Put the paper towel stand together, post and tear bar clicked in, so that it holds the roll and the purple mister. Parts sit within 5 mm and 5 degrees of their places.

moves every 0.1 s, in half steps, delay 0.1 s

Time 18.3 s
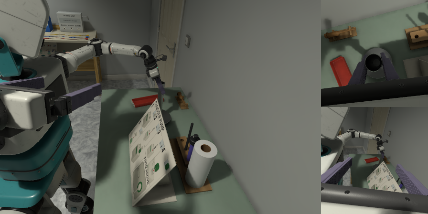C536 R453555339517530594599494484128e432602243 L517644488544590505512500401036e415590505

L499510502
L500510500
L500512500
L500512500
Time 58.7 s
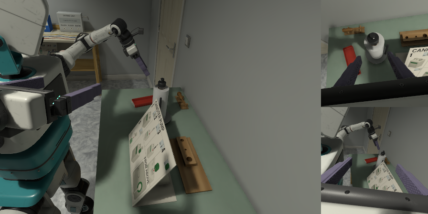C536 R453555339517530594599494484128e432602243 L488609481551585513524500403076e398587508

L467494491
L484498496
hold
hold
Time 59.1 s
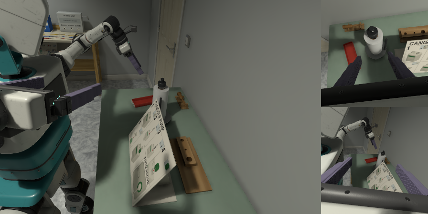C536 R453555339517530594599494484128e432602243 L481607480551585513524500403076e393588508

hold
hold
hold
hold
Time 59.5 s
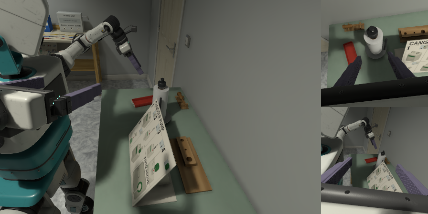C536 R453555339517530594599494484128e432602243 L481607480551585512524500403076e394588508

hold
hold
hold
hold
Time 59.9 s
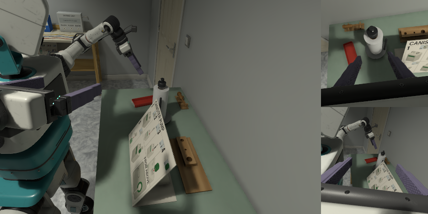C536 R453555339517530594599494484128e432602243 L481607480551585512524500403076e394588508

hold
hold
hold
hold
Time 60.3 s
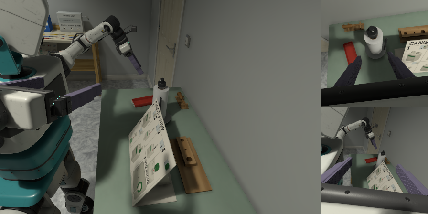C536 R453555339517530594599494484128e432602243 L481607480551585512524500403076e394588508

hold
hold
hold
hold
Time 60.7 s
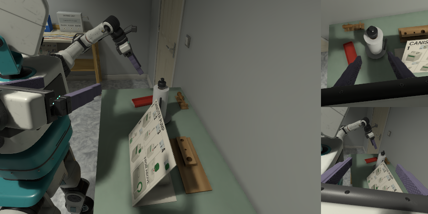C536 R453555339517530594599494484128e432602243 L481607480551585512524500403076e394588508

done
